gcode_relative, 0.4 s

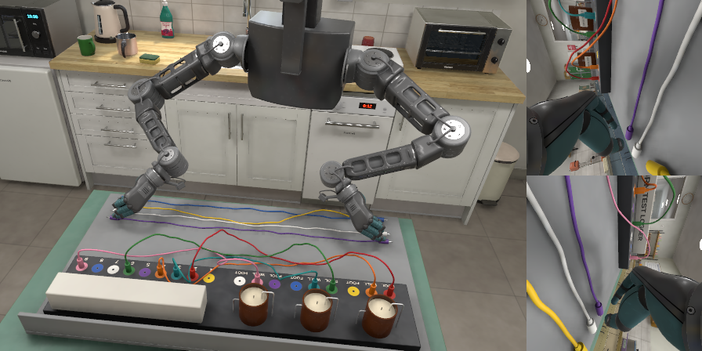R 574 -400 50, 15 -81 -57, 98 18 -1, 10, tips 15 29 125, 15 65 125, 6 43 74, -10 40 66. L 421 368 50, -17 81 -57, -98 -21 -1, 10, tips 15 -29 124, 15 -65 125, 6 -43 74, -10 -41 66. Base. Camera 1387 269 899, -78 -21 -59, -28 96 3

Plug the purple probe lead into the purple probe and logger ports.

T1 G91 G1 X1.0 Y-2.7 Z-23.4 A-0.1 B-0.4 C0.5 S9.8
T1 M100 (index) 0.2 -1.2 0.0
T2 G91 G1 X0.4 Y0.6 Z-24.1 A0.0 B0.0 C0.5 S10.2
